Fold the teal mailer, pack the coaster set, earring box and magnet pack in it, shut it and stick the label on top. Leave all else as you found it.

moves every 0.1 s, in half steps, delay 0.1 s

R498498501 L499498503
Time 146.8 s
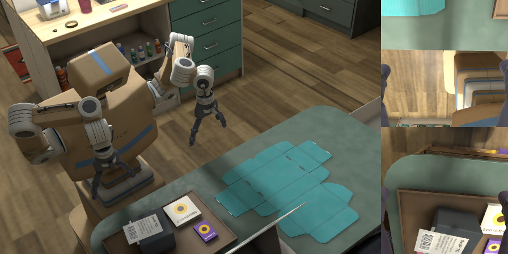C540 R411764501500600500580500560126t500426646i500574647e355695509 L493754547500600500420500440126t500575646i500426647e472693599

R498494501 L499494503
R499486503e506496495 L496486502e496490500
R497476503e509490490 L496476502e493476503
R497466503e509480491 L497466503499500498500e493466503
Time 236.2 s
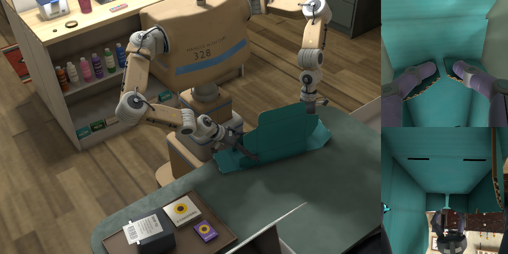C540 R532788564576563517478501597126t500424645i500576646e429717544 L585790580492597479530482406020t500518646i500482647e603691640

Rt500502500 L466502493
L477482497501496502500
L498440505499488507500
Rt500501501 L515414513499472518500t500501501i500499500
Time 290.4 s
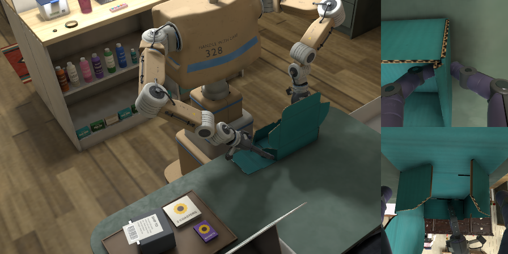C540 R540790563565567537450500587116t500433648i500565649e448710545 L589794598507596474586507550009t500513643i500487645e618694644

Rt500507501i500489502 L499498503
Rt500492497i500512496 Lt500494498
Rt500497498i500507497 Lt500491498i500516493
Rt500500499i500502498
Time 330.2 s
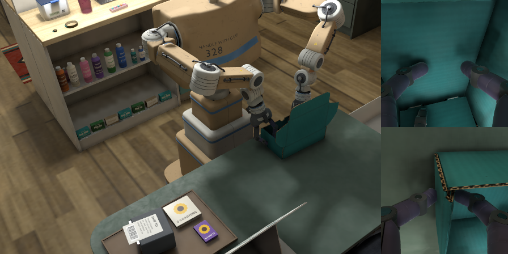C540 R552793576527595485586483549016t500485644i500518646e493703559 L582795583486592462555475420038t500527646i500473647e618697644

Rt500514494i500470485
Rt500515494i500469485
Rt500516493i500468484
hold
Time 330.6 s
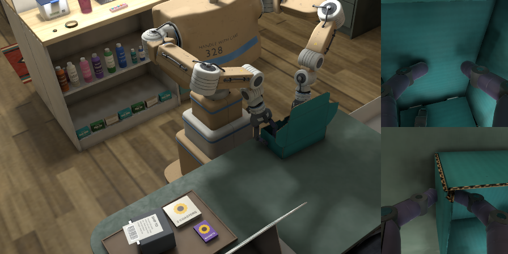C540 R552793576527595485586483549014t500486644i500517646e493703559 L582795583486592462555475420038t500527646i500473647e618697644

Rt500517493i500467482
Rt500518492i500465480
hold
Rt500519491i500463478
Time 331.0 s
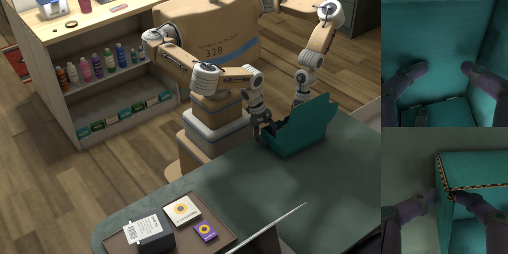C540 R552794576527595485586483549012t500487644i500516646e493703559 L582795583486592462555475420038t500527646i500473647e618697644

hold
Rt500520490i500462477
hold
hold
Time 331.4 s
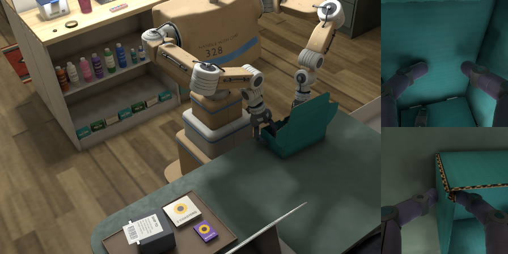C540 R552794576527595485586483549011t500487643i500515646e493703559 L582795583486592462555475420038t500527646i500473647e618697644

Li500469502
hold
R501496502498500501500 L496504511
R501498502496500506500 L496480511
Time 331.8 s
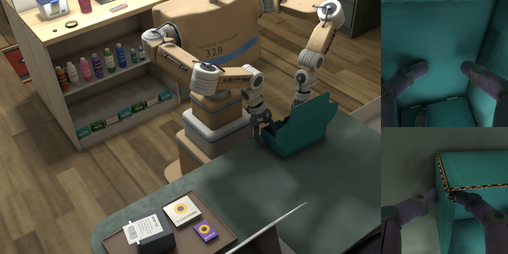C540 R552794576527595485586483549011t500487643i500514646e493703559 L582795583487592462555475420039t500527646i500472647e618697644

R501498502495500509500t500519491i500465478 L495460509501496502500t500499500i500495501
R496498500494500511500 L489452500501488508500t500495499i500522496
R487498495493500510500 L484456494503482516500t500489497i500540491
R481498491496498506500 L480468494503474523500t500482494i500541486
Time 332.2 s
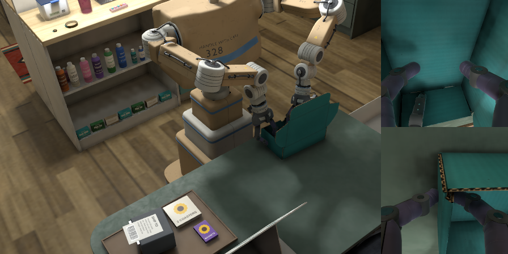C540 R551794575519596481587492549009t500488643i500513646e497702563 L580786583484591463562481424030t500522644i500476646e620692646

R477498488 L477476493503468527500t500502502i500500501
R475498487 L474478492504466529500i500488505
R473498484 L474478490505466531500t500509504i500485506
R471498484500498500500 L473478488503466531500e509514509
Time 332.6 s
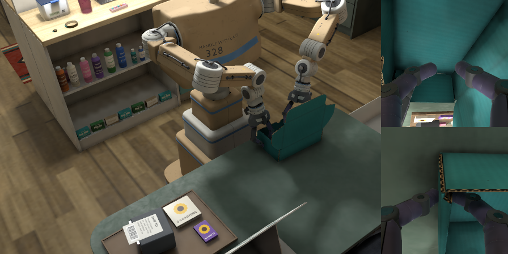C540 R546794572519596481586493550009t500488643i500513646e494702560 L575782581474588461582498442028t500523646i500479646e622694649

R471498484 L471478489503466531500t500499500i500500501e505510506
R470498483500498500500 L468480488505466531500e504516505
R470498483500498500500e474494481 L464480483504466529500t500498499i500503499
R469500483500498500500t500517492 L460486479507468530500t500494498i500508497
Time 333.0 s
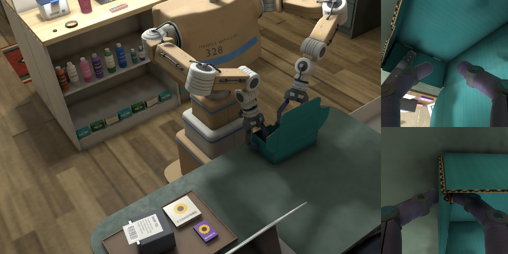C540 R540794568519596481585493552008t500488643i500513646e488701556 L568778578466583455592519465027t500522646i500479647e623697650

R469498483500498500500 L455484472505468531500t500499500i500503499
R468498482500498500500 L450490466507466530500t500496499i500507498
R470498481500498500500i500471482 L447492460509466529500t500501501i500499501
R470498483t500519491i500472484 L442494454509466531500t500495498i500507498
